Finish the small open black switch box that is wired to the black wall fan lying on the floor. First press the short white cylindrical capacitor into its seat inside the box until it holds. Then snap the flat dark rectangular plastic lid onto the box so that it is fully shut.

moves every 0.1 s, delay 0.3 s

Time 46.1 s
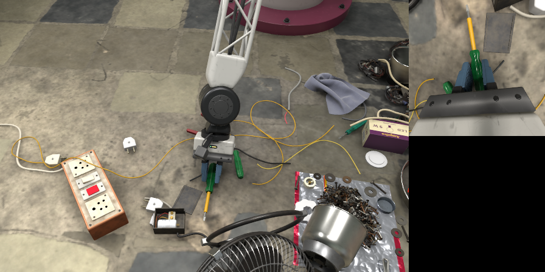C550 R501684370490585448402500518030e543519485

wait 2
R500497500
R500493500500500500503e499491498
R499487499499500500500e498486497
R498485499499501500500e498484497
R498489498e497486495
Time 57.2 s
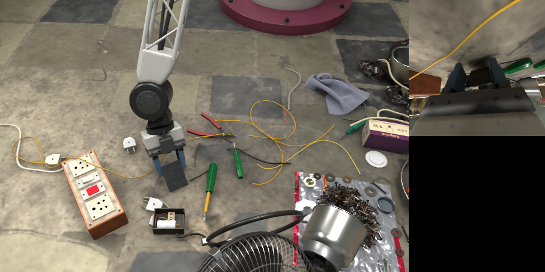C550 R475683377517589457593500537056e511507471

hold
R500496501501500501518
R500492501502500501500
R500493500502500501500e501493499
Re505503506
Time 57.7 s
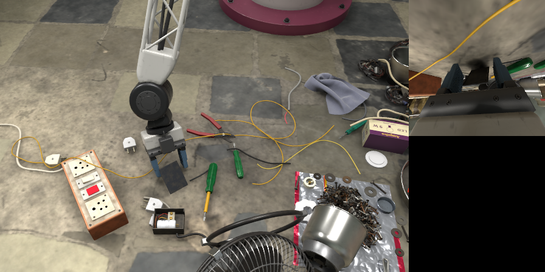C550 R475683378517589457593500537068e511506471

Re507509511
Re507510512
R500500500e507511513
R500497500500498501500e507506510
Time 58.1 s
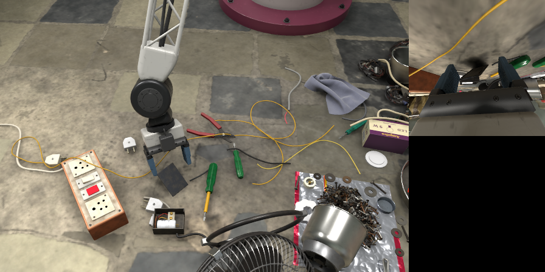C550 R476681378516590459593500537079e513506473

R500489500502494505500e505490501
R501484499503488511500
R503486498502477518500
R505492498501467523500
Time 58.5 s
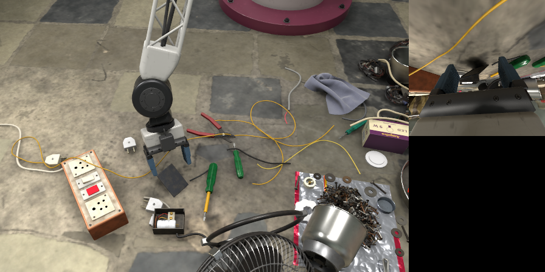C550 R476680378516590460592501539079e515507476

R506495496501461526500
R506497497502459526500
R506497496503458527500
R506498496503462525500
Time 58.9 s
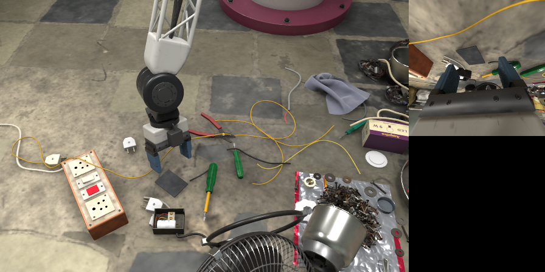C550 R477675377504594466568523570079e520500473

R505501498502474518500
R502500498502485512500
R503500499502489509500
R503500498502490508500e510505506
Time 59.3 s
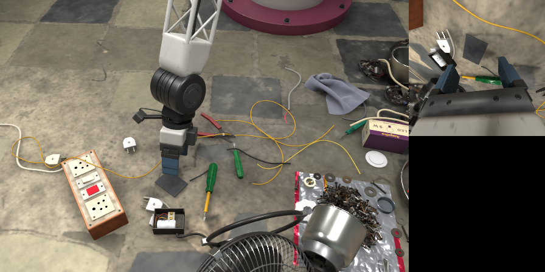C550 R479674376488594467508534594079e524497469

R502500499501490508500e515516520
R501500499501490509500e517519524
R501500499502490510500
R502500497504491512500e523528528
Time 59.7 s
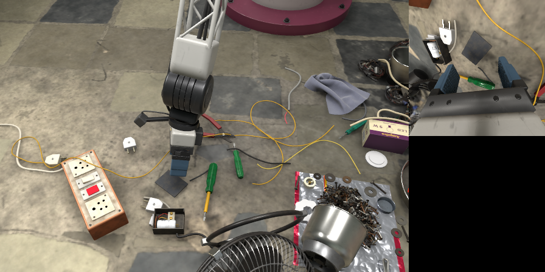C550 R480674375481593467488531594079e528498470

R504502498506493515500e527532528
R504502499506494516500e526529521
R504501498506494517500e520520510
R504501497507497516500e517514499
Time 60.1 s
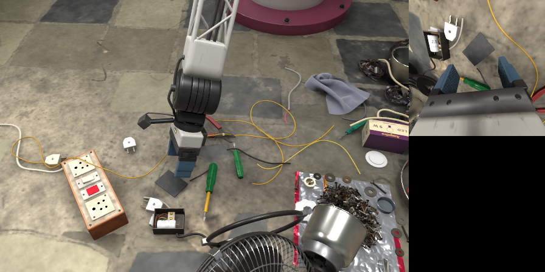C550 R481674374471590468471523593079e537508480

R505502498508501515500e515513492
R502502499506502511500e510509493
hold
hold
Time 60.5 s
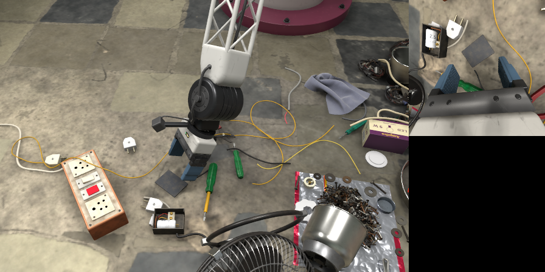C550 R483675373453585475462506592079e544515481

hold
hold
R500500500
hold
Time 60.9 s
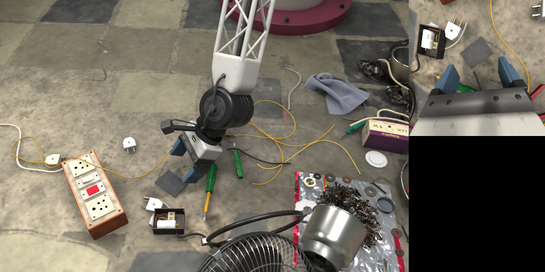C550 R483675373447582479463499593079e545516480

hold
R498502499500496500500e496496497
R495504498500490500500e491493494
R491506497500483500500e485493493
R489509496500477500500e482495496
R488511496500476500500e480501498
R488512496500478499500e482506501
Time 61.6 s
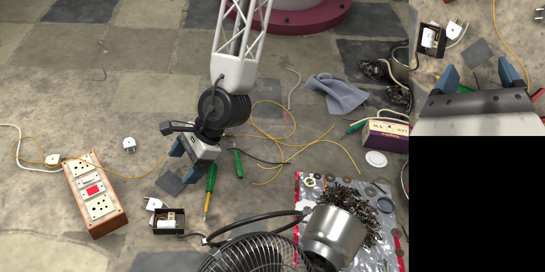C550 R482676373448582476457499590079e544515478

R491511496500484499500e487509502
R495512498500491500500e492511501
R498509498e497508499
R499507499e498506498
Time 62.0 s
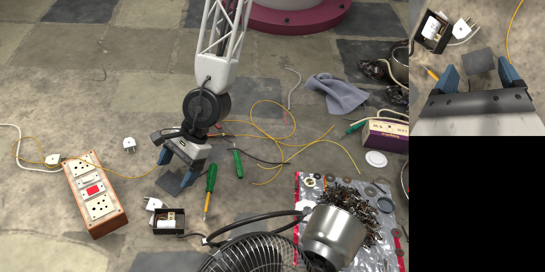C550 R477681370460582459428499569079e535515477

R500504500e499503499
R500502500499500500495e500502500
Re500501501
R500501500500500500495
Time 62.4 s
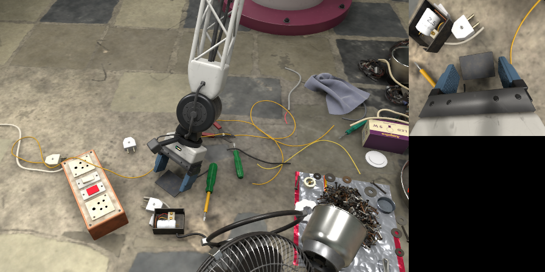C550 R476684370462582457425499566079e534518477

hold
R500500500500500500495
R501500501500500500495
hold
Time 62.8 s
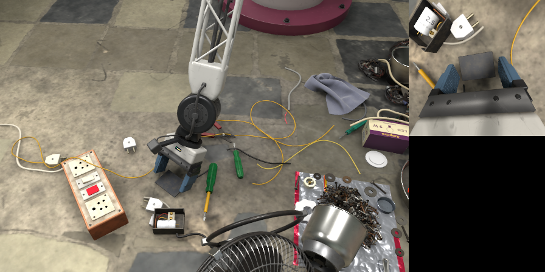C550 R476685370462582457425500566077e534518477

R500500500500500500495
hold
R500500500500500500495
hold
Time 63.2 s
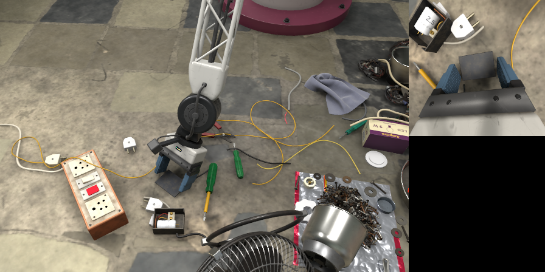C550 R476685370462582457425500566070e534518477

R500500500500500500495
R500500500500500500504
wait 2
R500496500
R500492500
R500485499
R500480499500499500500
R500479496500494500500
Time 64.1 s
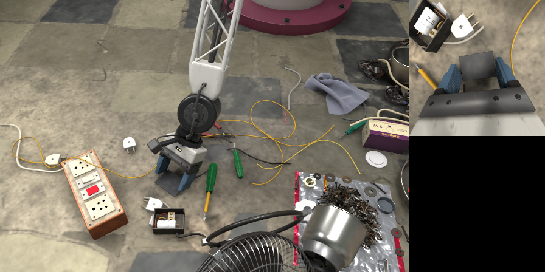C550 R476684370462582457425500566069e534517477

R500482492501489499500
R500487488501483500500
R500492485500478500500
R500496484500475499500
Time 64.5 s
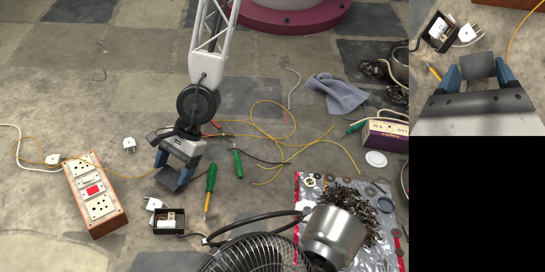C550 R476677369464582455422500563069e534511477

R500497482500474499500e489512504
R500500483499475500500e487510497
R501502486499477500500e486506491
R500502489500483499500e487503490
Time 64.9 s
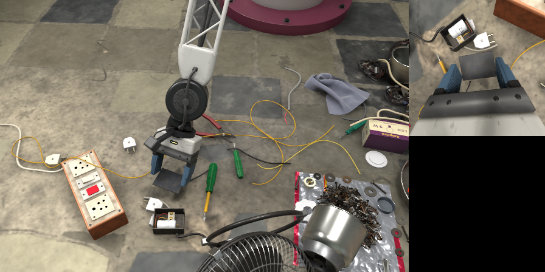C550 R476673363478582448407499538069e531511479

R499500493500489499500e491501492
R500501497e495500496
R500500498499498500500
hold
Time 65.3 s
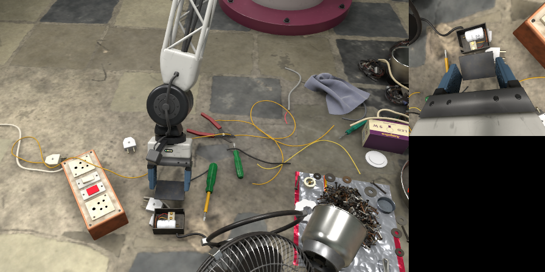C550 R476673357496582443400500506069e526514476

R500500501
hold
hold
hold
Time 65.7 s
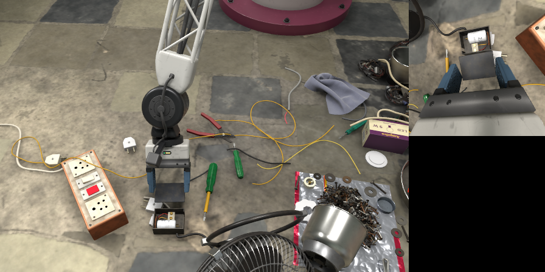C550 R476673356499582443400500501069e525514476

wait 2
R500501495
R500501489e497499487
R499503482e495499480
R499503477e497504479
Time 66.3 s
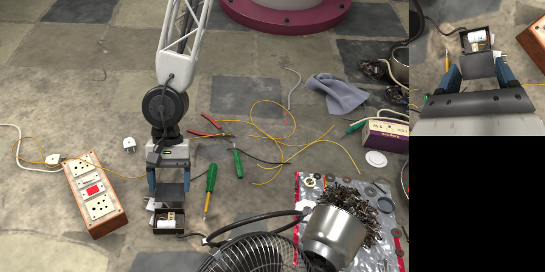C550 R476673356499582443400500501069e525514476

R499504476e499509483
R499504479500501500500e500511487
R500504485e501510492
R501504491e502509496
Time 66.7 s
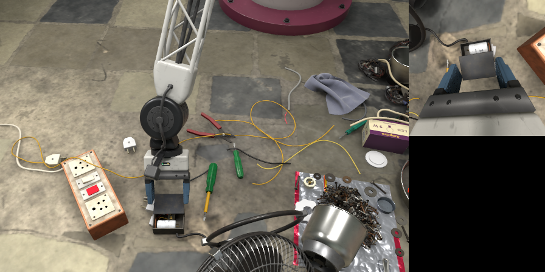C550 R476675347499582443400500501069e523516467

R500504495
R500504498
R500502499
R500502500500500500510
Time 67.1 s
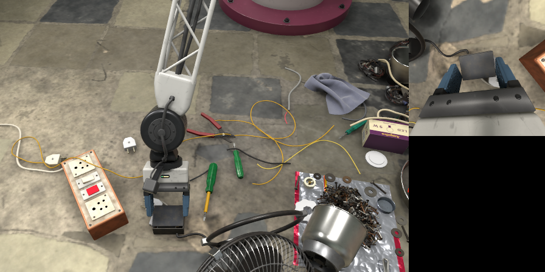C550 R476676343499582443400500502069e523519465

R500501500500500500507
hold
hold
hold
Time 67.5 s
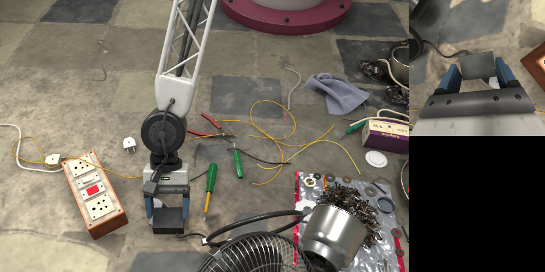C550 R476677342499582443400500502076e523521465

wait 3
R500498500
R500495499
R500494498
R500494496500500500460
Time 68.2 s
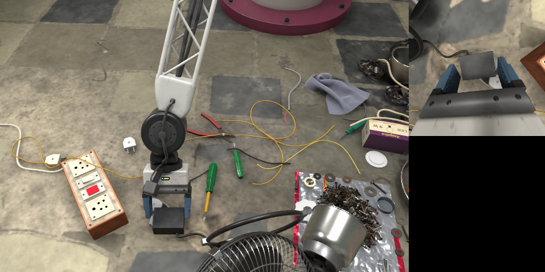C550 R476677342499582443400500502076e523520465

R500496495500500500460
R500497494500500500460
R500500495
R500500494
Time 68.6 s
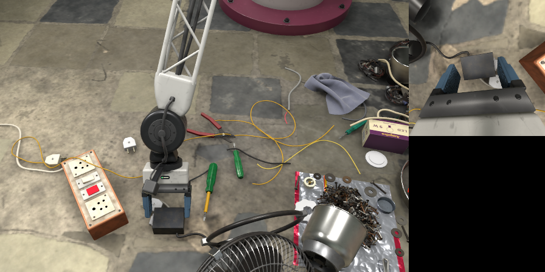C550 R476675341499582443400500502076e523518464

R500500495500500500460
R500500497500500500460
R499500499500500500464
hold
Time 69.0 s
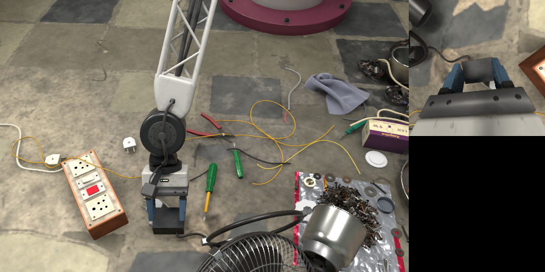C550 R476675339499582443400500502049e523519463

R500502500
R500503500
R500503500
R500503500
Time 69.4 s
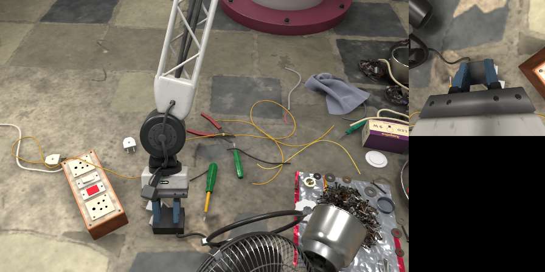C550 R476675338499582443400500502016e523519463

R500503499
R500504500
R500504500
R500505501
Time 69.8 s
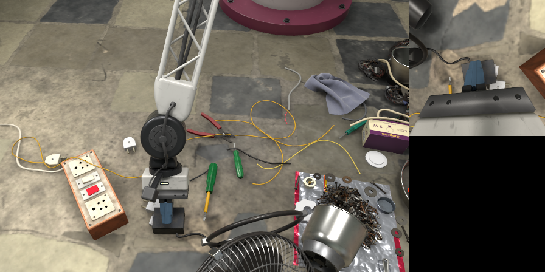C550 R476676338499582443400500502000e523521463

R500507501
R500509501
R500510501
R500511500
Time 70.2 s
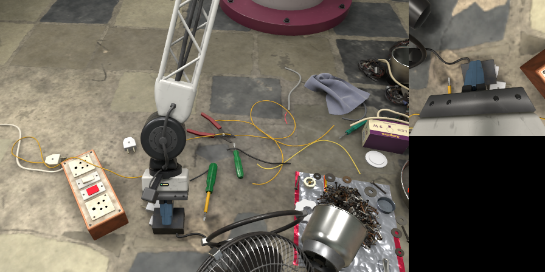C550 R476677338499582443400500502000e523522463

hold
hold
hold
R501508501
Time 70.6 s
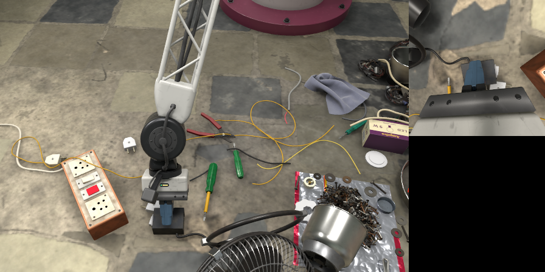C550 R475677338499582443400501502000e523522463

R501504502499500501519
R501499504497500501500
R502495508495500500500
R502494513493500500500
R503496517491500500500e510512533
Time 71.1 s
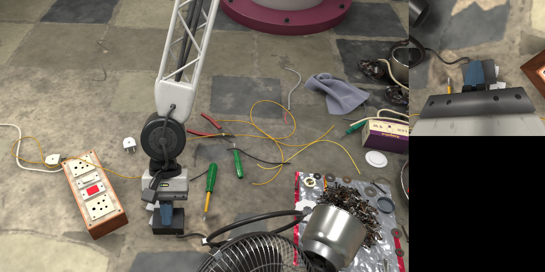C550 R475677338499582443400500502000e523522463

R504503519493500500500e508512528
R502508516495500500500e504510518
R501510509e501509507
R500509502e499507499
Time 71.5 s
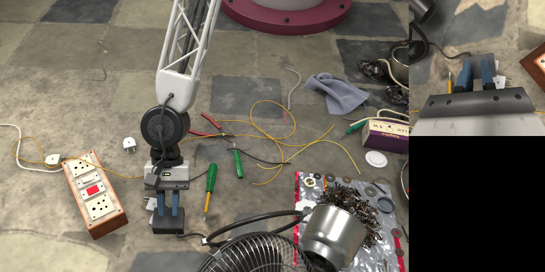C550 R477675343499576435400500502019e526525473

R498505494e497503493
R498503490e496501489
R497503485e495501484
R497503484e494500483
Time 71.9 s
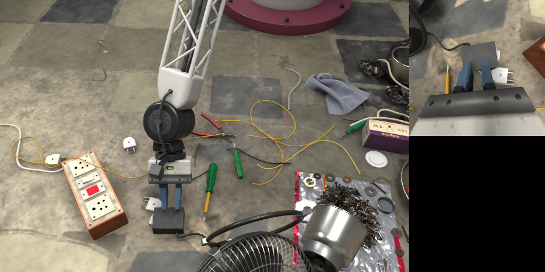C550 R477678347499573432400500502019e527528476

R497503484e496503485
R497503484
R498503487
R499503492
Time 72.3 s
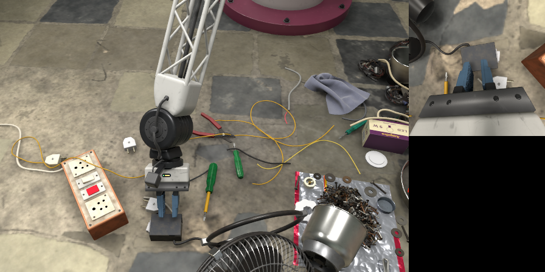C550 R475678341499573432400500502019e524528470

R500502496
hold
hold
hold
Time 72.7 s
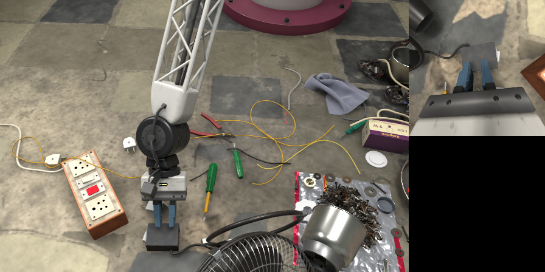C550 R474678337499573432400500502019e524529468

R501500502
R501497506500500500537
R500489512501500500500e496475497
R499482515502500500500e492459491
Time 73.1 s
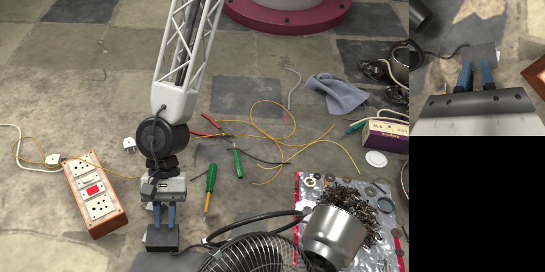C550 R474678337499573432400500502019e524529468

R499476517503500500540e489448487
R501473520504500500540e488441484
R500468520505500500536e487436482
R500465521506500500500e487434483
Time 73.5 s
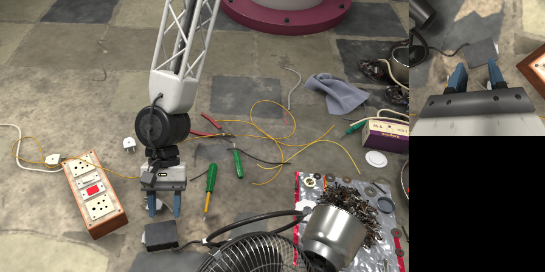C550 R474672343499575434400500502058e521515466

R500464522506500500500e489438488
R500470518505500500500
R500480513
R501491508502499499500
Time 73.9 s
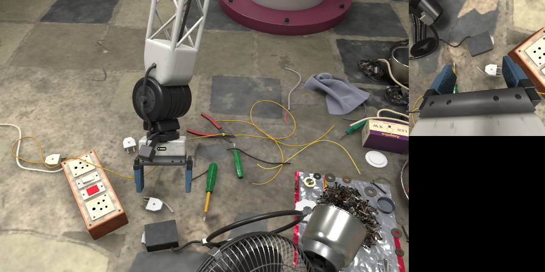C550 R475660350498579438400500502094e518495461

hold
R500500500501500500500
hold
hold
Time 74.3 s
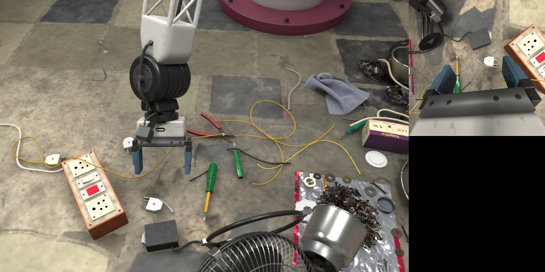C550 R475653355499581441400500502094e515481460

hold
hold
hold
hold
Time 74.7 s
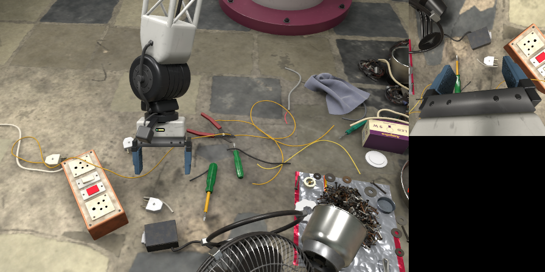C550 R475653355499581442400500502094e515481459

hold
hold
hold
hold
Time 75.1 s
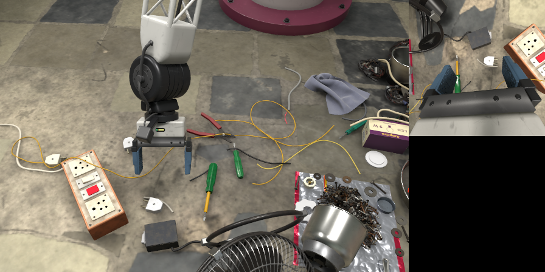C550 R475653355499581442400500502094e515481459

hold
hold
hold
hold
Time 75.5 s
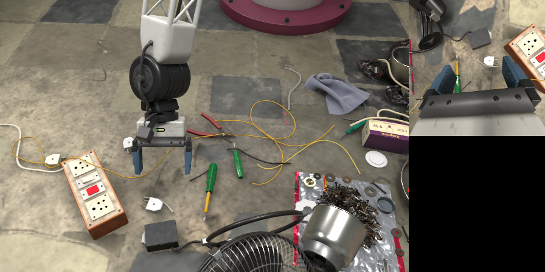C550 R475653355499581442400500502094e515481459

done
